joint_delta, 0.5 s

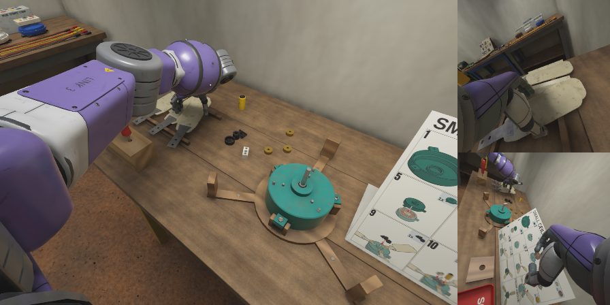R joints 100 75 -41 99 108 -89 -25, 463 -332 322, 0 0 -100, 61 79 0, 16, tips 17 25 106, 17 69 108, 6 44 74, -10 40 66. L joints 105 42 -102 40 58 -83 120, 575 542 35, 6 11 -99, 35 -93 -8, 80, tips 15 0 124, 21 -95 125, 4 -94 125, -12 -95 122. Torso joints 411. Base. Head 38 47. Camera 156 50 491, 54 43 -73, 62 -78 0

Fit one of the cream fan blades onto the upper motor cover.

R500500500500500500500501t500500500i500500500m500500500r500500500 L502528495592473512510499t500500500m500500500r500500500 E499500
